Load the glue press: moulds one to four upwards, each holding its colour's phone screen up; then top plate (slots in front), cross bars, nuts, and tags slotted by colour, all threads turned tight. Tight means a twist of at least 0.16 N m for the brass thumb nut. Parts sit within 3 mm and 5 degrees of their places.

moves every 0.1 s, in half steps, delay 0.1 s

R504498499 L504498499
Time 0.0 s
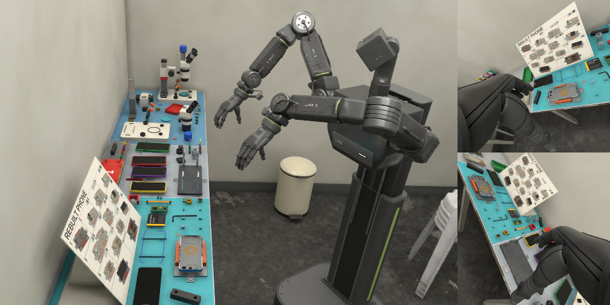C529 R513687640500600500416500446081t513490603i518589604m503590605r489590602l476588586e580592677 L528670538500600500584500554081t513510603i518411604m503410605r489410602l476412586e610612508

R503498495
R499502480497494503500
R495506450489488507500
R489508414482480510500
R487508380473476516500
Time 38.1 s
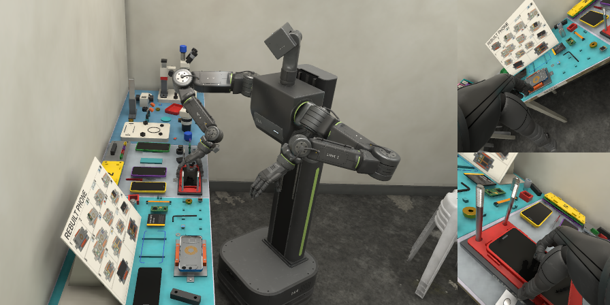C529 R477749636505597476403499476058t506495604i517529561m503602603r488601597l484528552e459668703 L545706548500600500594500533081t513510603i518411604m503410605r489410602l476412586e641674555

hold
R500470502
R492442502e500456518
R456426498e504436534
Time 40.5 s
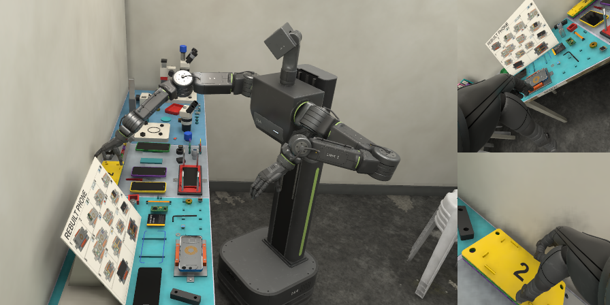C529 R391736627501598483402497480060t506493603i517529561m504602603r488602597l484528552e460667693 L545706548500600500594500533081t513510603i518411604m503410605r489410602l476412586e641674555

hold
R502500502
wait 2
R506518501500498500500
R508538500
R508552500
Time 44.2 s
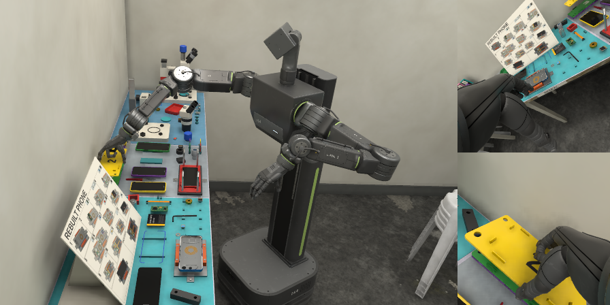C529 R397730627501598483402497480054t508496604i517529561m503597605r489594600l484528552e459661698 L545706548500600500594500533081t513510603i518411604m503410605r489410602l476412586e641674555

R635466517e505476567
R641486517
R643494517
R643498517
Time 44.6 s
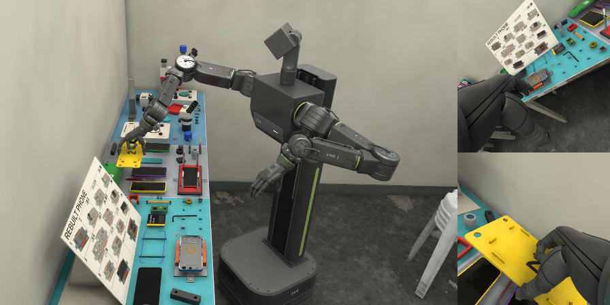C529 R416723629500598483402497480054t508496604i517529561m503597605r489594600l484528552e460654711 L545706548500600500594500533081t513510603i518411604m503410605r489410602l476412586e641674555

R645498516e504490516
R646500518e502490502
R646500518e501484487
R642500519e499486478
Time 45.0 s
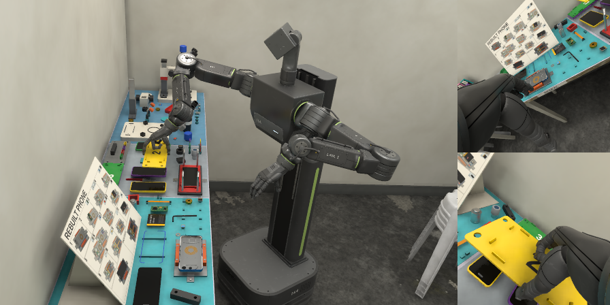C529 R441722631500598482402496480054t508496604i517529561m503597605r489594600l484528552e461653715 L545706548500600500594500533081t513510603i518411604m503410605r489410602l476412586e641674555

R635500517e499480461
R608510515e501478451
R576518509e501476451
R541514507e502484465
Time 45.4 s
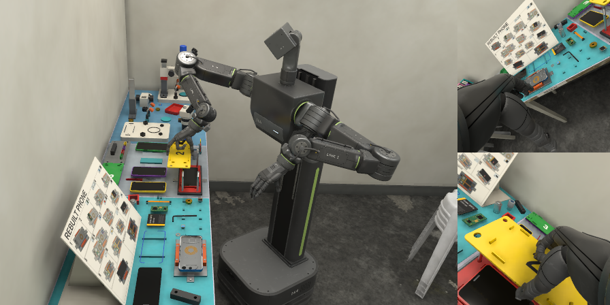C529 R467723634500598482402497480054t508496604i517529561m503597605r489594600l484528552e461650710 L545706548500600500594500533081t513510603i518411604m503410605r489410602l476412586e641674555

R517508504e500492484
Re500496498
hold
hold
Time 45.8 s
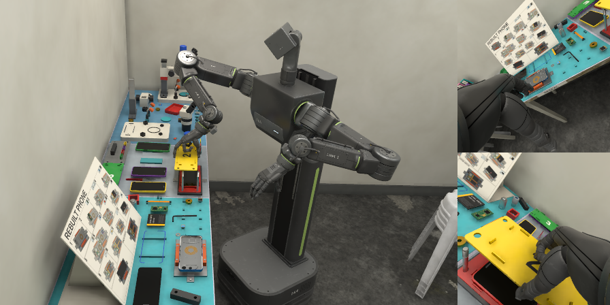C529 R472725634501598483402497480054t508496604i517529561m503597605r489594600l484528552e461648705 L545706548500600500594500533081t513510603i518411604m503410605r489410602l476412586e641674555

R502498502
R507500503
R511502504498500500500
R513502505496498501500
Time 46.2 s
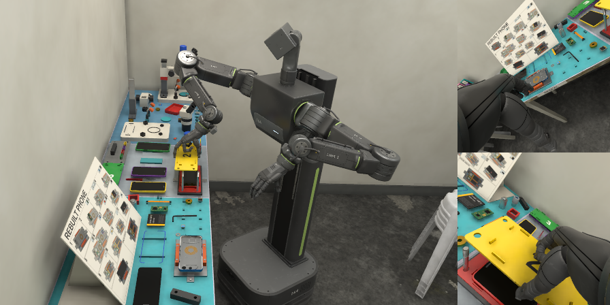C529 R473725634501599483402498480054t508496604i517529561m503597605r489594600l484528552e461648705 L545706548500600500594500533081t513510603i518411604m503410605r489410602l476412586e641674555

R513502505
R513502505496498501500
R513502505496500501500
R513504505496500501500
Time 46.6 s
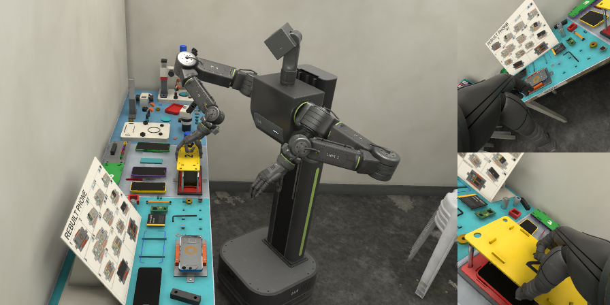C529 R475726635501598481402497479054t508496604i517529561m503597605r489594600l484528552e461649705 L545706548500600500594500533081t513510603i518411604m503410605r489410602l476412586e641674555

R511506504
R507510503
R505512503
R503512503
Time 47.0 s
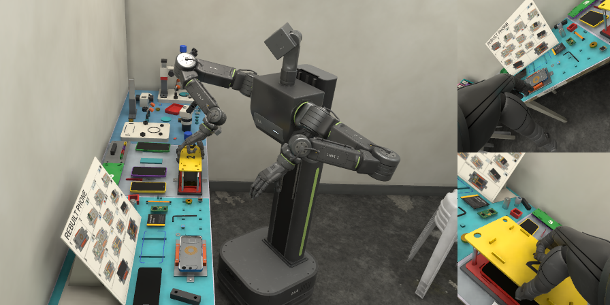C529 R477727635500598479402496479054t508496604i517529561m503597605r489594600l484528552e461651704 L545706548500600500594500533081t513510603i518411604m503410605r489410602l476412586e641674555

R503510503
R502512502
R502512502
R500512502e499506494
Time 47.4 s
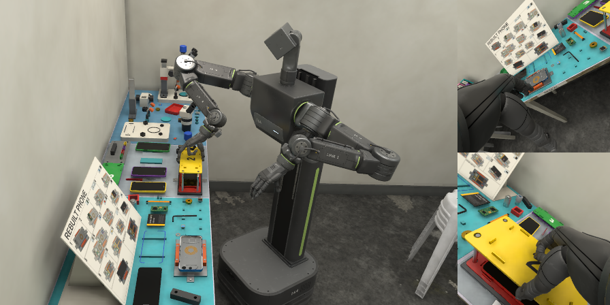C529 R477729635501598479402496479054t508496604i517529561m503597605r489594600l484528552e460653703 L545706548500600500594500533081t513510603i518411604m503410605r489410602l476412586e641674555

R501512504e499502494
R501512504
hold
hold
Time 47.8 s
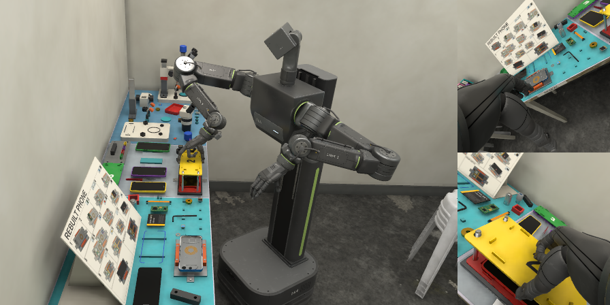C529 R477732635501598479402496479054t508496604i517529561m503597605r489594600l484528552e460654702 L545706548500600500594500533081t513510603i518411604m503410605r489410602l476412586e641674555

R500500502
hold
hold
hold
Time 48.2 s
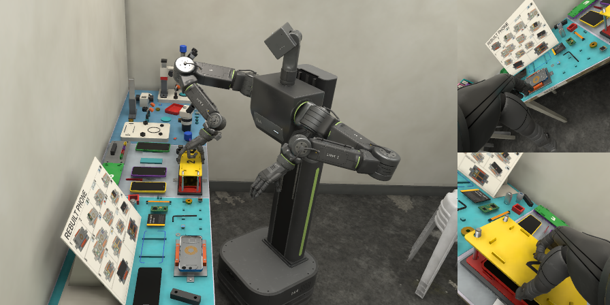C529 R477733635501598479402496479054t508496604i517529561m503597605r489594600l484528552e460654702 L545706548500600500594500533081t513510603i518411604m503410605r489410602l476412586e641674555

hold
hold
R500504502
R500508502
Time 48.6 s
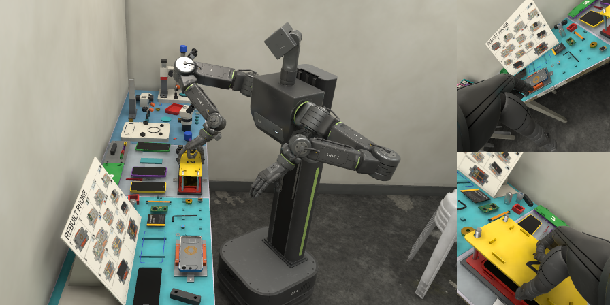C529 R477733635501598479402496479054t508496604i517529561m503597605r489594600l484528552e460654702 L545706548500600500594500533081t513510603i518411604m503410605r489410602l476412586e641674555

R500512502498500500500
R500512502
R500508502
hold
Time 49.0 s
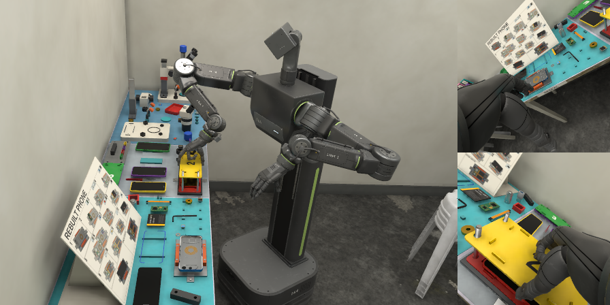C529 R477735635500598479402496479054t508496604i517529561m503597605r489594600l484528552e460656701 L545706548500600500594500533081t513510603i518411604m503410605r489410602l476412586e641674555

hold
hold
R500522502
R500546502
R500562502e498542480
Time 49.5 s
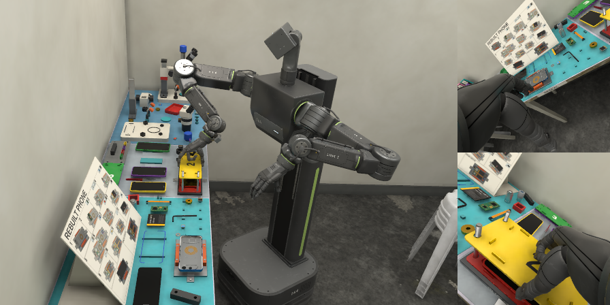C529 R477736635500598479402496479054t508496604i517529561m503597605r489594600l484528552e460657701 L545706548500600500594500533081t513510603i518411604m503410605r489410602l476412586e641674555

R500560502e499540480
R500548502e500528482
R503534503e501526487
R501516504
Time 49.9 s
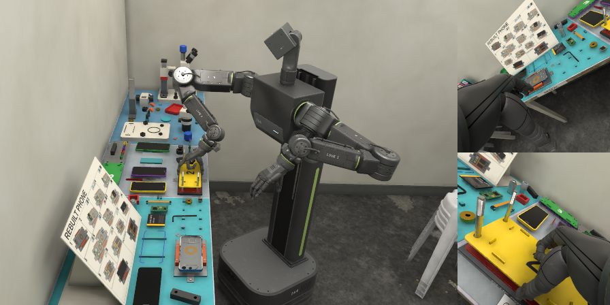C529 R477747635501598479402496479054t508496604i517529561m503597605r489594600l484528552e459664698 L545706548500600500594500533081t513510603i518411604m503410605r489410602l476412586e641674555

hold
R500498502
hold
hold
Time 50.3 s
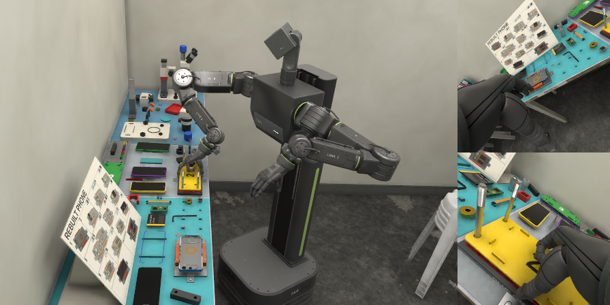C529 R477750635500598479402496479054t508496604i517529561m503597605r489594600l484528552e459666697 L545706548500600500594500533081t513510603i518411604m503410605r489410602l476412586e641674555

R500498502t497501501m500505499r499507497
Rt497503501m500506498
Rt497503501m500507497r498507497
Rt498501500m500502499r499505498
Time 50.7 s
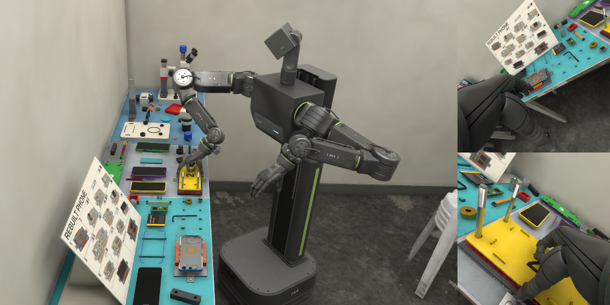C529 R477749635500598479402496479057t506495604i517529561m503601604r488600597l484528552e459666697 L545706548500600500594500533081t513510603i518411604m503410605r489410602l476412586e641674555

Rt498498499m500498501r500501499
Rt497494498r501499500
Rt497492497m500497501
R500500502t499495498m500499500
Rt501501501r500500501
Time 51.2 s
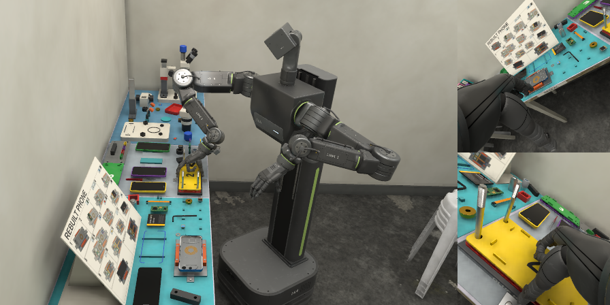C529 R477749635500598479402496479061t503491603i517529561m503601604r488601596l484528552e459666697 L545706548500600500594500533081t513510603i518411604m503410605r489410602l476412586e641674555

Rt502504502m500501499r500499501
Rt502504502r500500501
Rt501503501
Rr500501500
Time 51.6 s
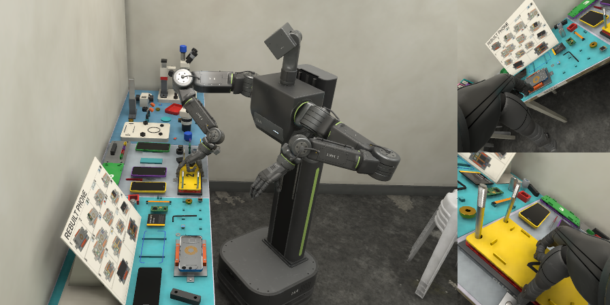C529 R477750635500598479402496479060t504492603i517529561m503600604r488601597l484528552e459666697 L545706548500600500594500533081t513510603i518411604m503410605r489410602l476412586e641674555

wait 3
R500500502
hold
hold
R501472504
R497442503500496500500
R483412496500482500500e503424542
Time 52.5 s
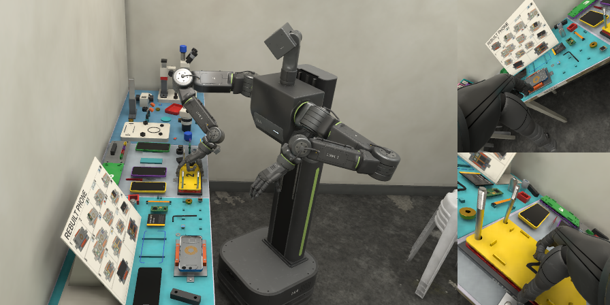C529 R477747635500598479402496479059t505493603i517529561m503601604r488602597l484528552e459666697 L545706548500600500594500533081t513510603i518411604m503410605r489410602l476412586e641674555

R467406489500466500500e507416568
R450428480500446498500e511450592
R439462475502434498500e508494601
R428486473502426498500e508520582
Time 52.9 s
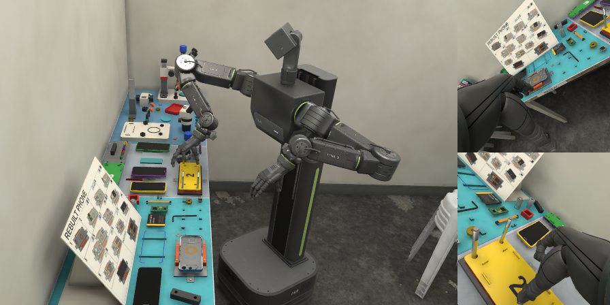C529 R472734633505598480408496462059t505493603i517529561m503601604r488602597l484528552e460654708 L545706548500600500594500533081t513510603i518411604m503410605r489410602l476412586e641674555

R426496472502424498500e506520554
R426500472500422498500e503506522
R430500471500424498500e499488488
R434496472498432500500e497484468
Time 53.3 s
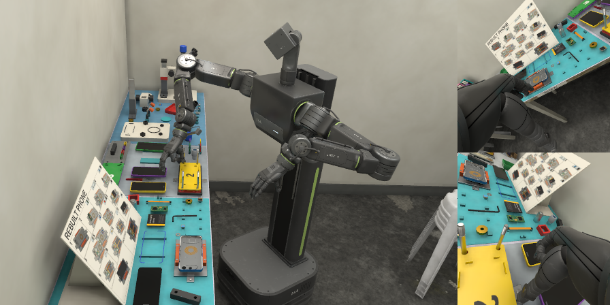C529 R460733628515598487435500424059t505493603i517529561m503601604r488602597l484528552e461656719 L545706548500600500594500533081t513510603i518411604m503410605r489410602l476412586e641674555

R439494473498442500500e493514471
R442494472498446502500e491554479
R441498474500438500500
R439500473500430500500
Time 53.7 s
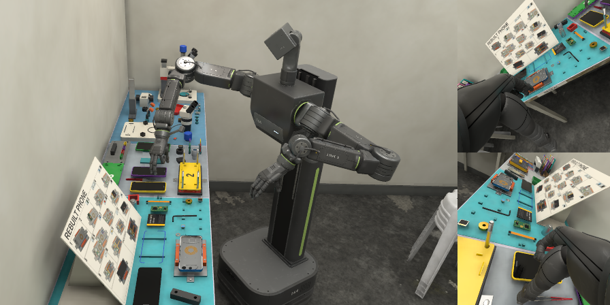C529 R447732623519598495472500404059t505493603i517529561m503601604r488602597l484528552e460657714 L545706548500600500594500533081t513510603i518411604m503410605r489410602l476412586e641674555

R436506471500424498500
R440516471500430498500
R459536481498450500500
R479546490498472500500
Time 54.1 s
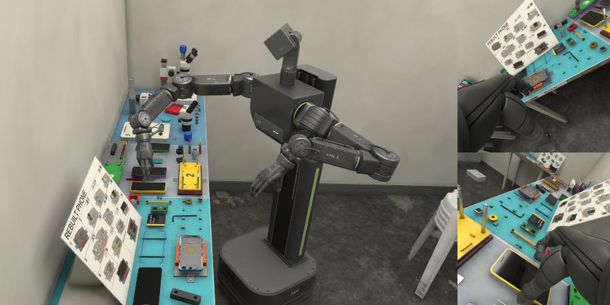C529 R436734618521598504515501401059t505493603i517529561m503601604r488602597l484528552e459672701 L545706548500600500594500533081t513510603i518411604m503410605r489410602l476412586e641675555

R494538499500488502500
R497518503500496502500
hold
hold
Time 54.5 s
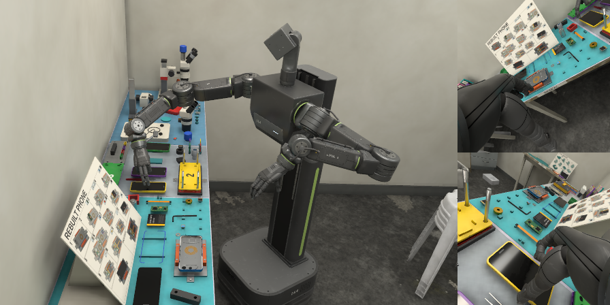C529 R434740617521598506524501403059t505493603i517529561m503601604r488602597l484528552e461678693 L545706548500600500594500533081t513510603i518411604m503410605r489410602l476412586e641675555

hold
R503520503e502504489
R503538505500502502500
R503552505
R503550503
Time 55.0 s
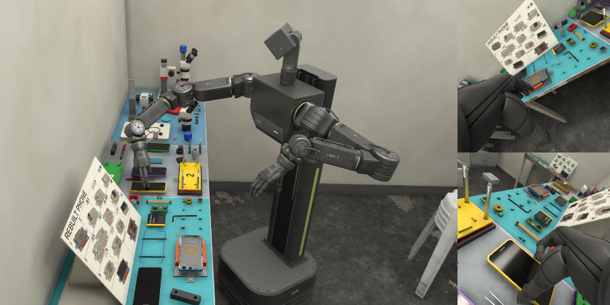C529 R434743617520598506523501403059t505493603i517529561m503601604r488602597l484528552e461679692 L545706548500600500594500533081t513510603i518411604m503410605r489410602l476412586e641674555

R502544502
R500534502
R500522502
hold
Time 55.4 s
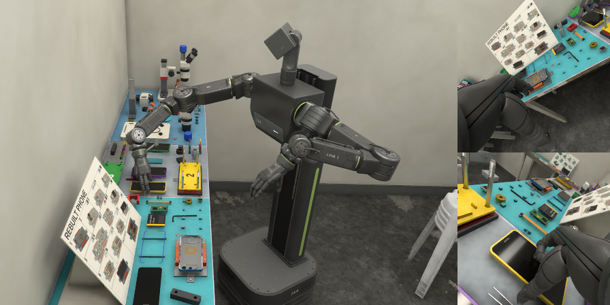C529 R434751617520598506523501403059t505493603i517529561m503601604r488602597l484528552e462684690 L545706548500600500594500533081t513510603i518411604m503410605r489410602l476412586e641674555

hold
hold
R503498503t501505501m500494502r501493503
Rt502509502m500492503
Rt502509501m500492502r500492503
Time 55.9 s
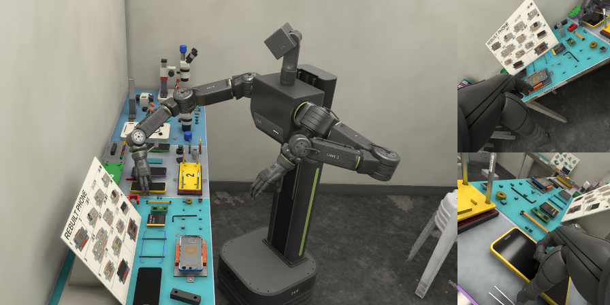C529 R434753617520598506523501403058t505494604i517529561m503599604r488600598l484528552e462685690 L545706548500600500594500533081t513510603i518411604m503410605r489410602l476412586e641674555

Rt502509501m500492502r500492503
Rt502508500m500492502r500492502
Rt502508500m500492501r501492502
Rt502507499m500493501r500493501
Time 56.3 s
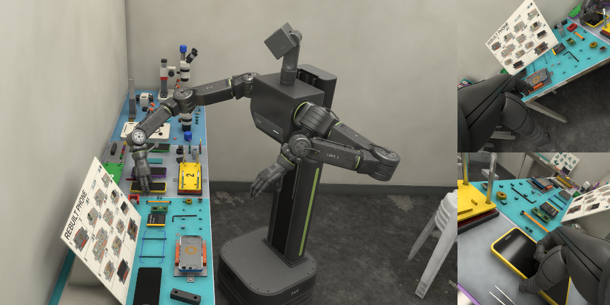C529 R434753617520598506523501403041t507506605i517529561m503589607r489589602l484528552e462685690 L545706548500600500594500533081t513510603i518411604m503410605r489410602l476412586e641674555

Rt502509499m500492501r500494501
Rt503511499m501492501r500494501
Rt503515498r501492501
Rt504518498
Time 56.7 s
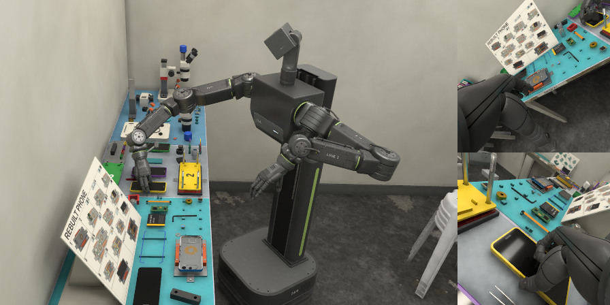C529 R434753617520598506523501403038t510508604i517529561m503586607r489584603l484528552e462685690 L545706548500600500594500533081t513510603i518411604m503410605r489410602l476412586e641674555

Rt503519498
Rm500492501
hold
hold
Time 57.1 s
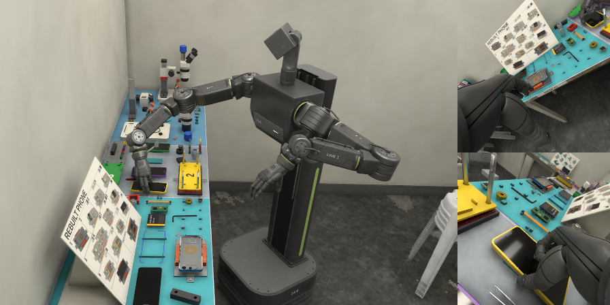C529 R434753617520598506523501403036t514510605i517529561m503587607r489583603l484528552e462685690 L545706548500600500594500533081t513510603i518411604m503410605r489410602l476412586e641674555

hold
hold
hold
R502466502
R502434502500502500500
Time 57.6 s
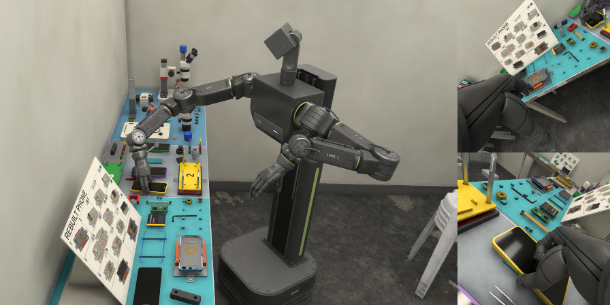C529 R434753617520598506523501403036t515510605i517529561m502588608r489584603l484528552e462685690 L545706548500600500594500533081t513510603i518411604m503410605r489410602l476412586e641674555

R507392505500508500500e480434537
R517370511500516500500e480418556
R535370519500536500500e485406587
R553390527500556500500e497404605
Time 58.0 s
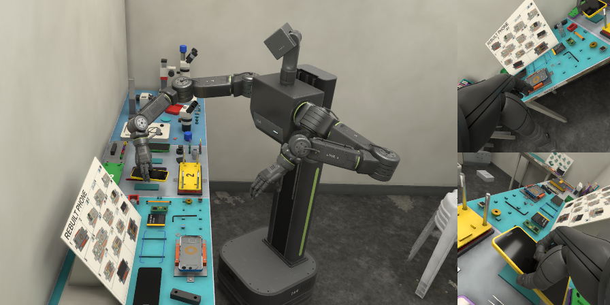C529 R436734618520598505517502401036t515510605i517529561m502588608r489584603l484528552e460675697 L545706548500600500594500533081t513510603i518411604m503410605r489410602l476412586e641674555

R567428534500570500500
R574460537498576498500
R578486536497576497500
R579494533497574497500e515456548
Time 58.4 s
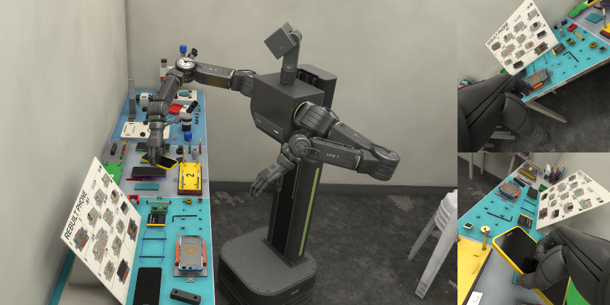C529 R447723623518598497474502403036t515510605i517529561m502588608r489584603l484528552e460658715 L545706549500600500594500533081t513510603i518411604m503410605r489410602l476412586e641674555

R579498531499574496500e509498541
R577498532498578498500e504528534
R573496533498580500500e499528513
R575496532498580500500e493520489
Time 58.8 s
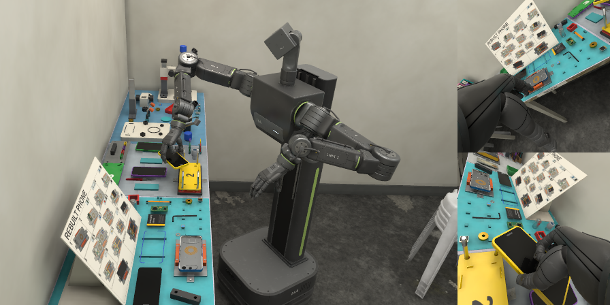C529 R459723628517598489439502421036t515510605i517529561m502588608r489584603l484528552e463654723 L545706548500600500594500533081t513510603i518411604m503410605r489410602l476412586e641674555

R575500532498580500500e490506455
R575508530498580500500e486498427
R559546526498564500500e489498404
R539590518500544500500e488524409
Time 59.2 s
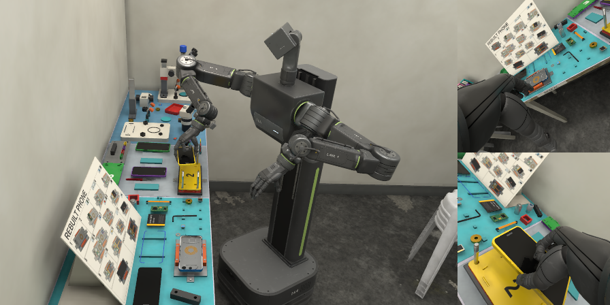C529 R472723633509598481409501460036t515510605i517529561m502588608r489584603l484528552e461656718 L545706548500600500594500533081t513510603i518411604m503410605r489410602l476412586e641674555

R519608512502522500500e492548430
R508596506e496558456
R503560505
R503528503
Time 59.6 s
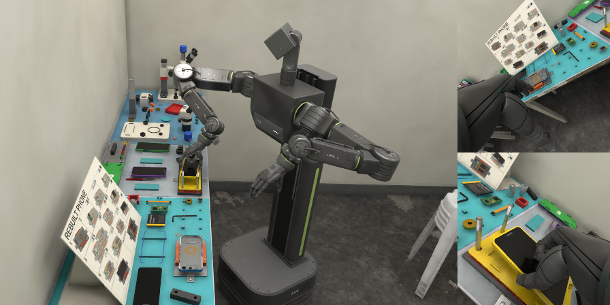C529 R477739635505598479402501478036t515510605i517529561m502588608r489584603l484528552e459663705 L545706548500600500594500533081t513510603i518411604m503410605r489410602l476412586e641674555

hold
hold
hold
hold
hold
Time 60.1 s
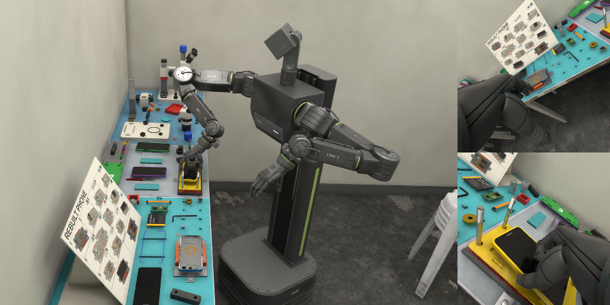C529 R477743635505598480402501478036t515510605i517529561m502588608r489584603l484528552e459665704 L545706548500600500594500533081t513510603i518411604m503410605r489410602l476412586e641674555

R499502506499494504500
R500506508499486506500
R498512511499482506500
R500514510499484504500
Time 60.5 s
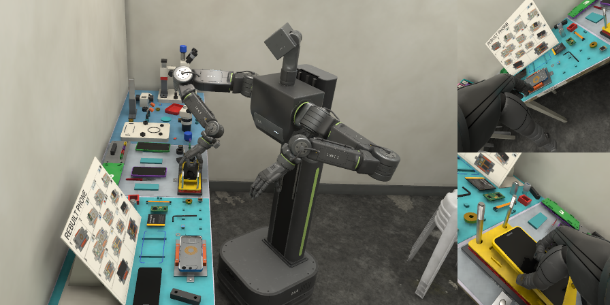C529 R477744636504598480404499473036t515510605i517529561m502588608r489584603l484528552e459666705 L545706548500600500594500533081t513510603i518411604m503410605r489410602l476412586e641674555

R500514508
R501512506
R500508502
hold
